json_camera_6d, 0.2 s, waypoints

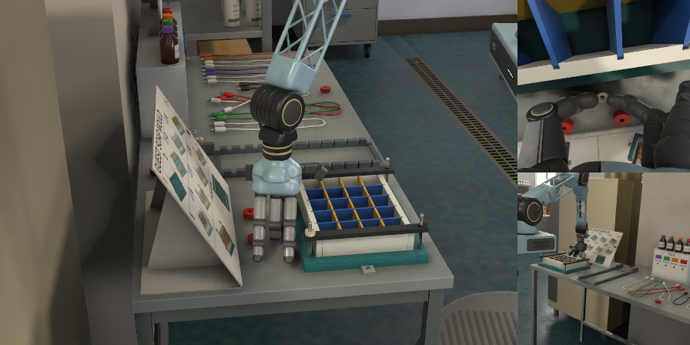R 38 127 1654, 1 92 40, -8 40 -92, 12, tips 0 -21 158, 30 124 158, 0 15 160, -30 124 158. Base. Camera 1736, -2 -90 -44
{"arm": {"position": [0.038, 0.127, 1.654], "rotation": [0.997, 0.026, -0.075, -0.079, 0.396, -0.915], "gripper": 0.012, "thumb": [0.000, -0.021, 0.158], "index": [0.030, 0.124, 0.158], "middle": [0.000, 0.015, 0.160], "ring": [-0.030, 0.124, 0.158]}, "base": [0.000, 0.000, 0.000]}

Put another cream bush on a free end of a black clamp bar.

{"arm": {"position": [0.039, 0.123, 1.653], "rotation": [0.997, 0.026, -0.075, -0.079, 0.396, -0.915], "gripper": 0.000, "thumb": [0.000, -0.017, 0.156], "index": [0.030, 0.116, 0.164], "middle": [0.000, 0.009, 0.157], "ring": [-0.030, 0.117, 0.163]}, "base": [0.000, 0.000, 0.000]}
